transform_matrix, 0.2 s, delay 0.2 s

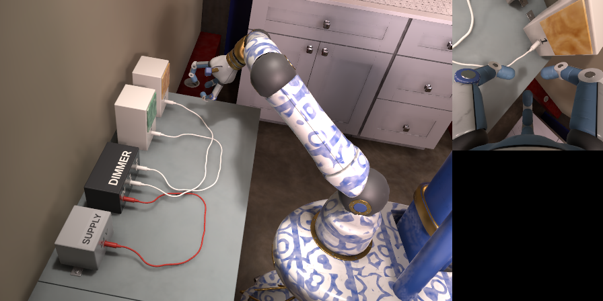R 449 -467 111, 60 -13 -79, 19 -93 30, 45, tips 0 -30 133, 27 16 133, -26 15 132. Base. Camera 450 620 904, -7 -71 -70, -99 0 11
matrix: 0.772 0.194 0.605 0.449 0.337 -0.932 -0.131 -0.467 0.538 0.305 -0.786 0.111; gripper: 0.045; thumb: 0.000 -0.030 0.133; index: 0.027 0.016 0.133; middle: -0.026 0.015 0.132
base: 0.000 0.000 0.000

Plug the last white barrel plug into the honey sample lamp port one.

matrix: 0.802 0.210 0.560 0.428 0.326 -0.939 -0.114 -0.464 0.501 0.274 -0.821 0.142; thumb: 0.000 -0.031 0.133; index: 0.027 0.015 0.133; middle: -0.026 0.015 0.133
